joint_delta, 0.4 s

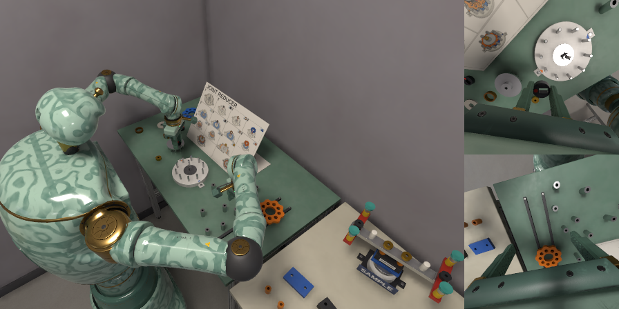R joints 107 54 -102 112 -118 102 -154, 446 -251 163, 0 0 -100, 0 100 0, 110. L joints 99 47 -98 112 120 -100 45, 444 204 128, 0 0 -100, -77 -64 0, 31. Torso joints 338. Base. Camera 85 -696 1002, 42 57 -71, 81 -59 0

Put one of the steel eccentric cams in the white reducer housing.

L457468550492499458177469 B500500500
